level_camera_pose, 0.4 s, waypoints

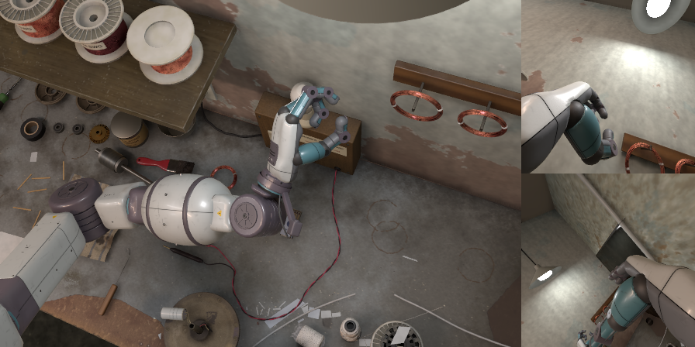R -57 626 -251, -10 17 98, 97 -21 14, 119, tips 21 -14 152, 30 130 154, 6 130 155. L 9 938 490, 86 2 51, 30 79 -54, 13, tips 24 -34 133, 26 -82 135, 8 -54 93. Camera 1417, -13 92 37, 99 14 0
R486656187490517598597479514119t500500500i500500500m500500500 L502734372586502551530579446013t500500500i500500500m500500500

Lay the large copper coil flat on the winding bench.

L530737381586502551530579446014t500500501
